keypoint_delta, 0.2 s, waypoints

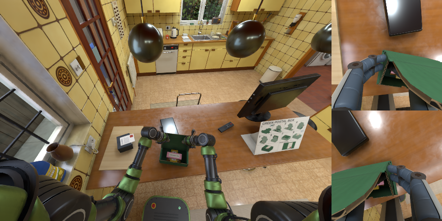R 167 783 371, 3 97 25, 97 3 -25, 0, tips 0 -5 141, 12 10 144, -12 13 146. L -21 784 397, 4 97 25, 100 -3 -4, 0, tips 0 5 141, 12 -9 144, -12 -14 146. Base. Camera 939, 0 74 68, 100 0 0

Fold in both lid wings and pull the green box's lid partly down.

R499500499500499501500499501t500504499i500494498m500491497 L501499500500501499500501500t500496499i500506498m500509497 B500500500
